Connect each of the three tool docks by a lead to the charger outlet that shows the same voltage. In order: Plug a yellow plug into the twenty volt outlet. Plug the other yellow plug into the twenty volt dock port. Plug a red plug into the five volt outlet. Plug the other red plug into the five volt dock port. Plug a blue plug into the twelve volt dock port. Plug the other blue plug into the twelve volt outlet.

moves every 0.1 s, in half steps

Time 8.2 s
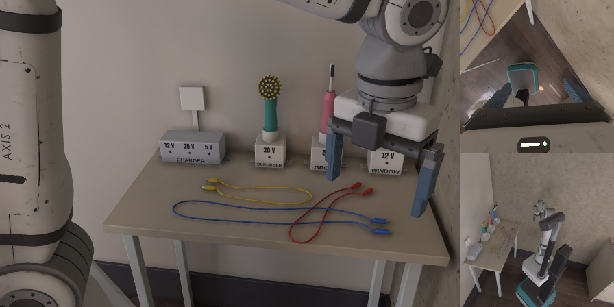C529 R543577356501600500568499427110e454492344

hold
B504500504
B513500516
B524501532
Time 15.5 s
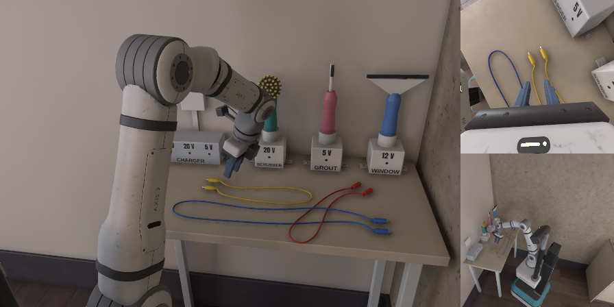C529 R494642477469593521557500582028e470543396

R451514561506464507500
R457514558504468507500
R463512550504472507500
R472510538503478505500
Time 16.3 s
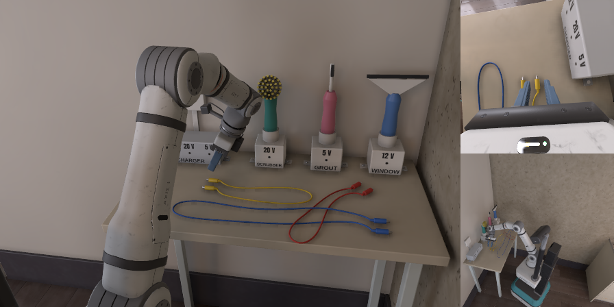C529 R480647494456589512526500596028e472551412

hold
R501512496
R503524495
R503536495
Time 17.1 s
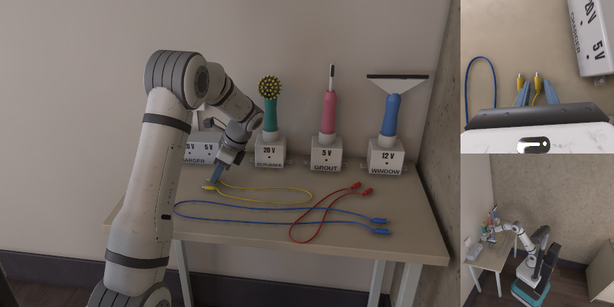C529 R481657493456589511526500597028e474555416

R500518500
hold
R500506498
hold
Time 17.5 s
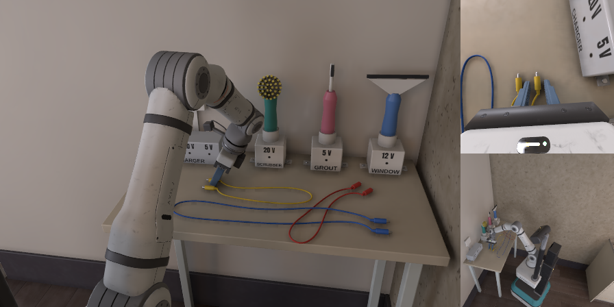C529 R481659493456589512526499597028e475555416

hold
R500502498498500500472
R500498498
hold
hold
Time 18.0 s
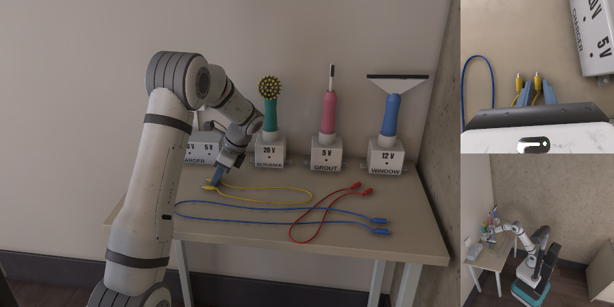C529 R481659493456589512526500597018e475555416

hold
hold
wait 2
R500492500500506500500
R500484500500514500500
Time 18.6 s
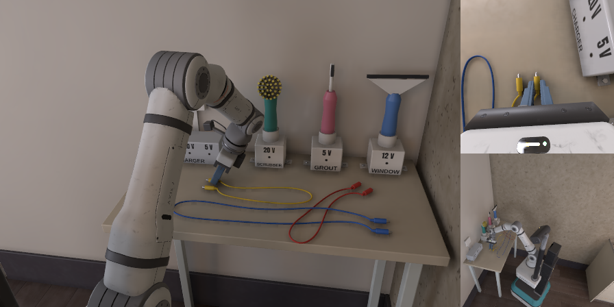C529 R481659493456589512527500596011e475555416

R500474500500522500500
R498470500500528500500
R489472505500534500500
R479480507500538500500
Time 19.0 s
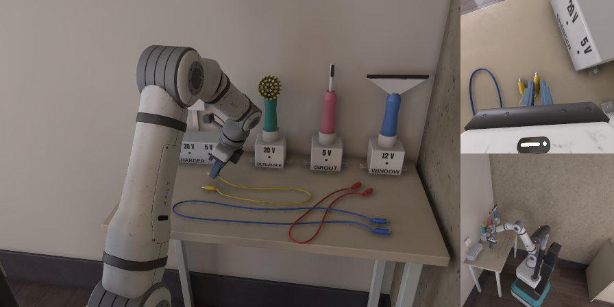C529 R481654493459589519543500591011e472551410

R474488511500540498500
R472492511500540498500
R470492512500540500500
R470492512500540500500
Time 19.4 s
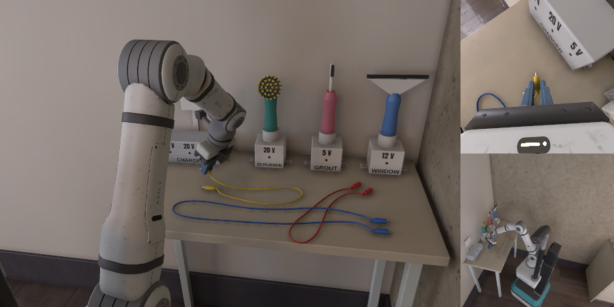C529 R474651496467589531570500572011e466547405

R470492513500538500500
R470492513500538500500
R470492512500540500500
R470492512500540500500
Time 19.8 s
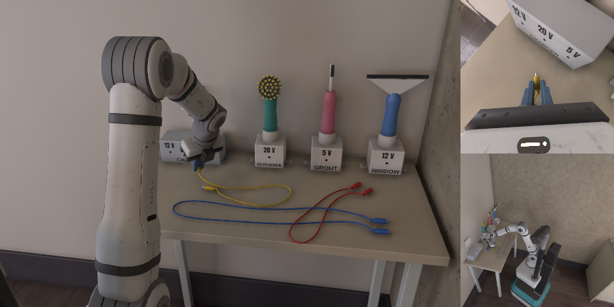C529 R468650499478589540587500549011e461544402

R472492511500538500500
R472494513500538498500
R470492512500540498500
R470492512500540500500
